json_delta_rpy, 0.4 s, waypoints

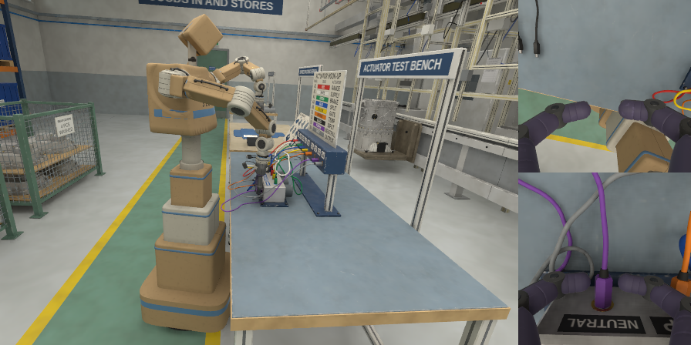R 379 -181 40, -10 -2 -99, -20 98 0, 24, tips 0 -21 130, 0 20 131. L 310 358 264, 0 0 -100, 50 -87 0, 24, tips 0 21 129, 0 -20 131. Base. Camera 500 -1414 550, -9 94 -32, 99 11 5

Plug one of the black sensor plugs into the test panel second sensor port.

{"right": {"position": {"x": -21.2, "y": -24.8, "z": 89.7}, "rotation": {"roll": 0.2, "pitch": -0.5, "yaw": 0.5}, "thumb": {"thumb_x": 0.0, "thumb_y": -0.5, "thumb_z": 0.1}, "index": {"index_x": 0.0, "index_y": -0.2, "index_z": 0.1}}, "left": {"position": {"x": -20.1, "y": 64.2, "z": -62.3}, "rotation": {"roll": -1.0, "pitch": 2.4, "yaw": -3.7}, "thumb": {"thumb_x": 0.0, "thumb_y": 0.5, "thumb_z": 0.0}, "index": {"index_x": 0.0, "index_y": 0.1, "index_z": 0.1}}, "base": {"forward": 0.0, "left": 0.2, "turn_left": 0.0}}
